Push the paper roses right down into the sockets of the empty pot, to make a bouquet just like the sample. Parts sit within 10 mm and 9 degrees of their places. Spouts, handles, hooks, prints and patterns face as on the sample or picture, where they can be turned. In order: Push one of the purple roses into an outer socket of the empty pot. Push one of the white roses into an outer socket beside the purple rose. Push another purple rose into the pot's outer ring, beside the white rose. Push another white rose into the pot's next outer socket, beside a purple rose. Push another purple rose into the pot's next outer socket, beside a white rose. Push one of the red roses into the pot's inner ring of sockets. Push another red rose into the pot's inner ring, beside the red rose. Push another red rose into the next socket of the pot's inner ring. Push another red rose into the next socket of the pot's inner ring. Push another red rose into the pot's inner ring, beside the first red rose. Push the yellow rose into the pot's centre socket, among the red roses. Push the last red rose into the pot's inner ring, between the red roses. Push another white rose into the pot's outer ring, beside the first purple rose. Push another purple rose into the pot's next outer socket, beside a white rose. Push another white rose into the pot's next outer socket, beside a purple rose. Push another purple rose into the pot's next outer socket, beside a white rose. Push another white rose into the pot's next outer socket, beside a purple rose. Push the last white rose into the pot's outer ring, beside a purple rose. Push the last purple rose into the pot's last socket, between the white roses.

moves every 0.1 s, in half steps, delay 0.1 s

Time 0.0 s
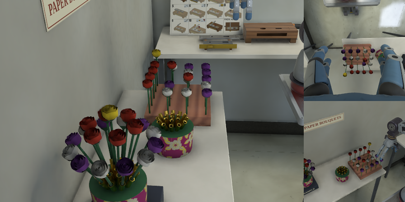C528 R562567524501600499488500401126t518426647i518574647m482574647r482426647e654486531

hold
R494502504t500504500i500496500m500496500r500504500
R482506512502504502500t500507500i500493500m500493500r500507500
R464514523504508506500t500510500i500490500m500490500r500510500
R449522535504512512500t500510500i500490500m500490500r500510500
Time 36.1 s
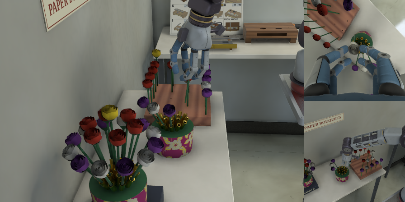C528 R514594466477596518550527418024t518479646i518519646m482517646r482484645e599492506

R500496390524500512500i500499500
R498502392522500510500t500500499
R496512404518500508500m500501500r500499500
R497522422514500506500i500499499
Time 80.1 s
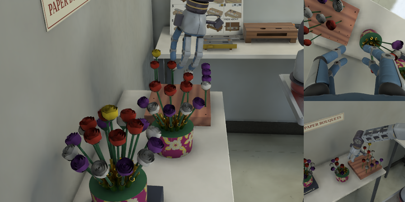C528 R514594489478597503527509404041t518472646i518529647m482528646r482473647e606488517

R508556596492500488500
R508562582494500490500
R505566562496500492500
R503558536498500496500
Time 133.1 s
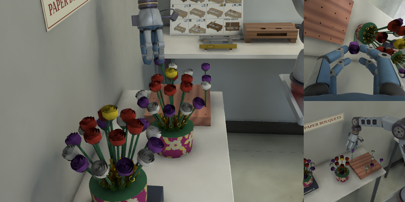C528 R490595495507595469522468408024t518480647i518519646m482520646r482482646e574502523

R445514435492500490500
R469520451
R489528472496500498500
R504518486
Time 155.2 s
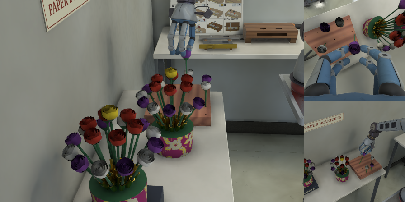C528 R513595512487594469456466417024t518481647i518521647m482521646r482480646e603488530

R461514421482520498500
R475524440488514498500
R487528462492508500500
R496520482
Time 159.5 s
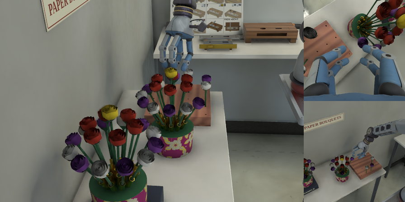C528 R508602500480589459442455432040t518473646i518528646m482523645r482476645e597490528

R498522488i500500501m500503501r500497501
R498524486m500502501
R498526486
R500520488
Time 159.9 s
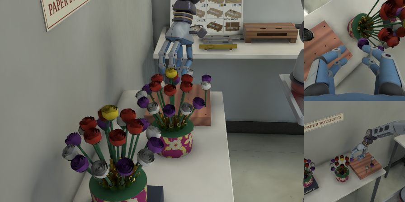C528 R508606498480589458442455432039t518472646i518527646m482528647r482472647e595491528

R500516490i500502501
R500510494
Ri500503502
hold
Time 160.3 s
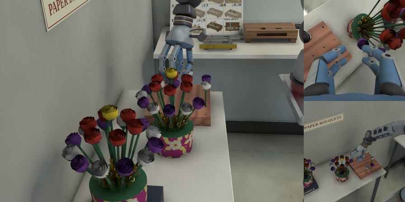C528 R508608496480589458442455432038t518472646i518526646m482528647r482472647e593492527

Ri500504502
hold
hold
R500494504502500500500
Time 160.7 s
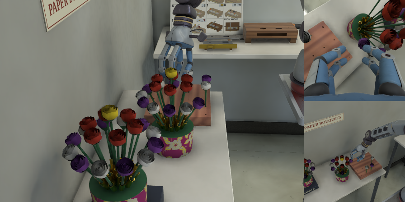C528 R508608496480589458442455432041t518472646i518529647m482528647r482472647e593492527

R502482518506498500500
R509474542512498500500i500500499
R515476566520496498500i500498499
R522486584526494496500
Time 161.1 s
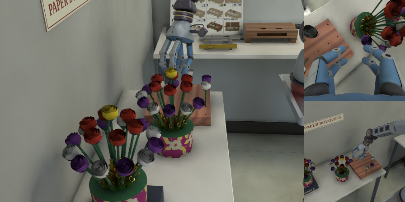C528 R509605502480591463443459429042t518472646i518530647m482528647r482472647e596491528

R522498592532492495500
R524510592536492495500
R524520588538492497500
R524530586536492497500
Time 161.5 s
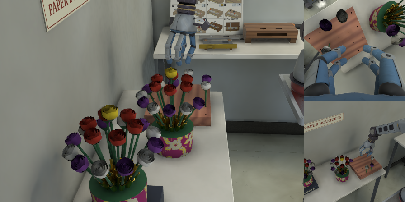C528 R514605521485597482446477419040t518472646i518529647m482528647r482472647e600489530

R522538584534492495500
R519552570530492495500
R515558550522494498500
R509554528514498498500
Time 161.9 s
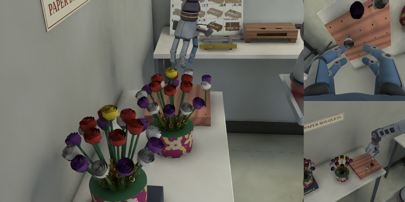C528 R518614537487599503451496413040t518472646i518528647m482528647r482472647e599490531

R502542510506500500500
R500526500
R500512500
hold
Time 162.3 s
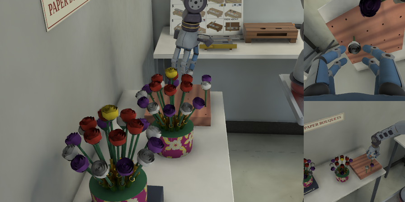C528 R519621539488599507452500412040t518472646i518528647m482528647r482472647e594492531

hold
hold
R500500498t500502501i500496500m500496500r500504500
R500502498t500504501i500495500m500495500r500505500
Rt500504500i500495500m500495500r500505500
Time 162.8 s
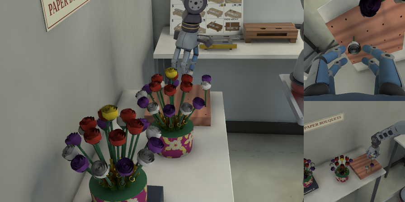C528 R519622539488599507452500413038t518473647i518527647m482526647r482474647e593492531

Rt500506500i500495500m500495500r500505500
Rt500504499i500494499m500494499r500505499
Rt500501500i500499500m500499500r500501500
R500498500t500502499i500497499m500498499r500502499
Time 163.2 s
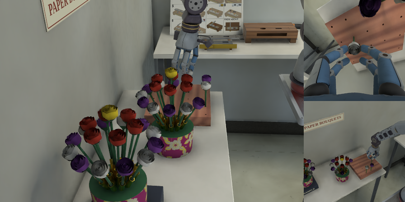C528 R519622539488599507452500413028t518478647i518522647m482520646r482480646e593492531

R500494500t500506498i500492498m500494498r500506498
R500482500t500510497i500487496m500489496r500511496
R500468500t500510497i500487495m500489496r500511496
R500446496i500487496r500507498
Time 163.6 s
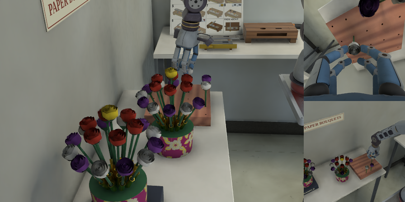C528 R519619539488599507452500413024t518480646i518520646m482513644r482487644e594491531

R502428488496500502500t500506498i500490497m500499500r500501500
R503424462490500508500t500504499i500494498m500504502r500496502
R505430436484498512500t500503500i500496499m500506503r500494503
R506444414478498514500t500502500i500498500m500506503r500494503
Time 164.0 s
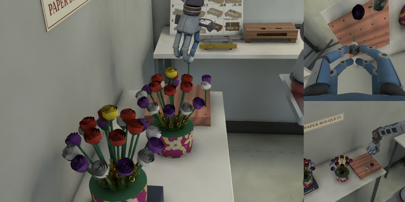C528 R519606534484599502452494413022t518481646i518519646m482511643r482489643e604488531

R506454408474500518500t500501500i500499500m500505502r500495502
R506466402472500521500i500499500m500504501r500496501
R506472400470500521500i500499500
R502482398470498519500
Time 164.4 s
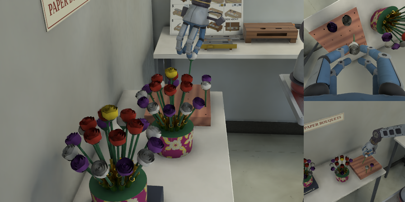C528 R520596514471595486454473415023t518480647i518520646m482517646r482483646e616485529

R500488398474498518500t500500499m500502500r500498500
R496502406478500514500i500499499
R493512420482500512500
R491526446488500508500t500501500
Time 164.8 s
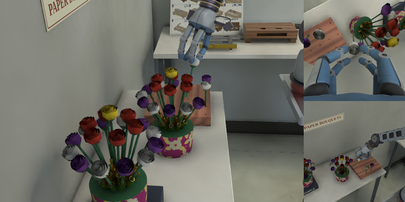C528 R519595494461587471458455421024t518480646i518520646m482519646r482481646e620485527

R491528468t500504499i500495499m500496499r500504499
R492520484t500508498i500490497m500491497r500510497
R496510494i500489497m500490497r500510497
R500502500498500500500t500506499i500492498m500495499r500505499
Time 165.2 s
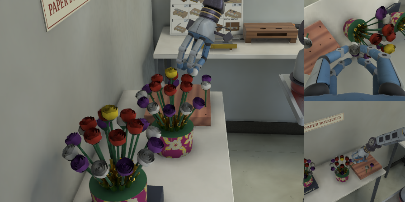C528 R517599488458585468459451423022t518481646i518519646m482513644r482487644e615485525

R500500500t500504499i500494499m500501501r500499501
Rt500502500i500496500m500504502r500495502
Ri500498499m500505501r500495501
Rt500501499i500499499m500505501r500495501
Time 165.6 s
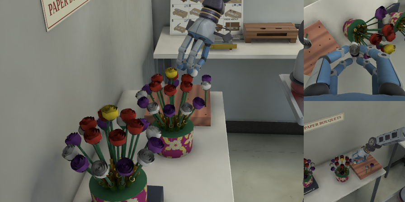C528 R517599488458585467459451423022t518481647i518519647m482513645r482487645e615486525

R498502502498500502500t500501499m500504501
R496506506498500504500i500499500r500497501
R496510504498500504500i500499500m500502501
R496510498t500500501
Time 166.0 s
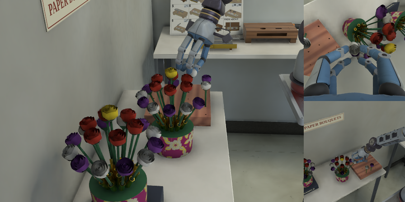C528 R517600489457584467460449424023t518481646i518520646m482517646r482483646e614486525

R496510494
R496510494i500499500m500501500r500499500
Rt500501499
R498504498
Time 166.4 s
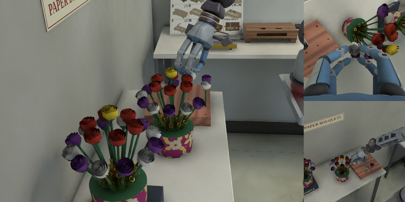C528 R516602488456584466460449424024t518480647i518520647m482518646r482482646e612486525

hold
hold
hold
R502494504
R504488506
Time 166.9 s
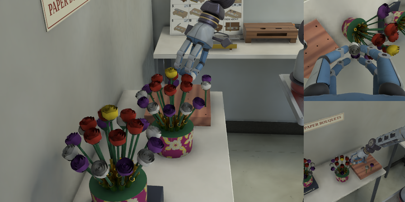C528 R516602487456584466461449424024t518480646i518520647m482519646r482481646e612486524

R506486508
R508490506
R506494504
hold
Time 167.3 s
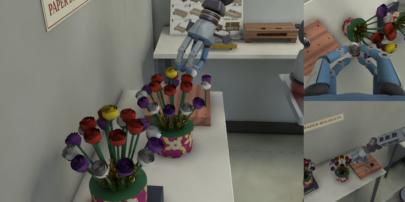C528 R517600489456583466461449424024t518480646i518520647m482519646r482481646e615486525

hold
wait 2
R498502498
R496506498498500502500
R496508496
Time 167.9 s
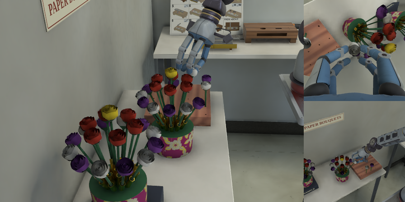C528 R517600489456583466461449424024t518480646i518520647m482519646r482481646e615485525

R496510496
R496510494
R498510496
R498506496
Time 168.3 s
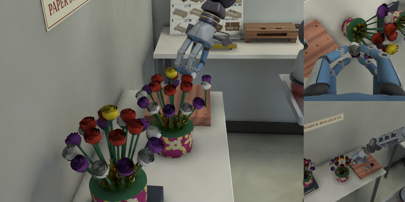C528 R516602488456583466461448424024t518480646i518520647m482519646r482481646e613486525

R498504498
hold
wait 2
R500500500t500504499i500494498m500496499r500504499
R500502498t500507498i500489496m500491497r500509497
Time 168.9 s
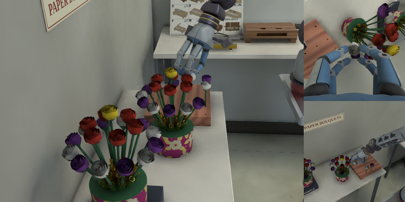C528 R516603488456583466461448424024t518480646i518520647m482519646r482481646e612486524

R498506498t500509497i500486495m500488496r500512496
R498508496t500509497
R498506498t500509497i500487496m500494498
R498506496
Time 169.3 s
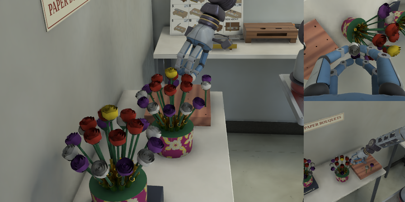C528 R516604487456583466461448424021t518482646i518518646m482508643r482492643e611486524

hold
Rm500499500
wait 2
R500500500t500504499i500494498r500501500
Rt500499500i500501500m500500499r500501500
R502496502m500501500r500499500
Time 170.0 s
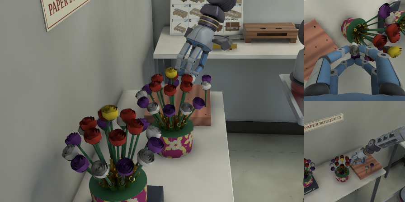C528 R516604487456583466461448424018t518483646i518517646m482507643r482493643e610487524

R504492506t500499500i500501500
R510480516t500499500i500501500m500501500r500498500
R517472528t500499500i500501500m500502500r500498500
R523480538t500495500i500505500m500506501r500494501
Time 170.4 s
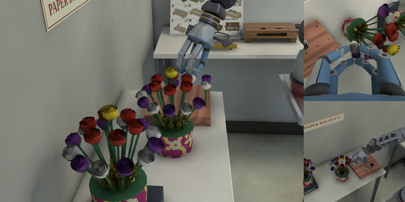C528 R517602489456583466461448424022t518481646i518519646m482508643r482491643e612486525

R521500540t500491500i500509500m500515502r500486502
R512514526m500516503r500485503
R502522506t500496501m500513503r500487503
R494524492
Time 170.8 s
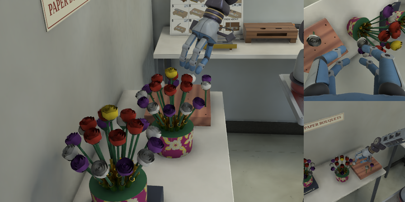C528 R520602495456583466461448424039t518472646i518527646m482522645r482478645e617485527

R492522490i500501501m500504501r500496501
R492522490
R490524488
R492520490i500502501r500499500
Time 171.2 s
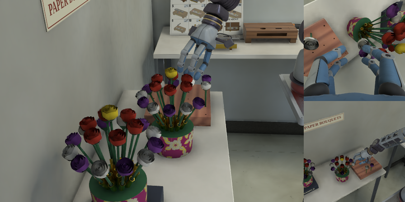C528 R519606494456583466461448424039t518472647i518527646m482527646r482473646e613486526

R494514492
hold
R496508496
R498506498i500503502
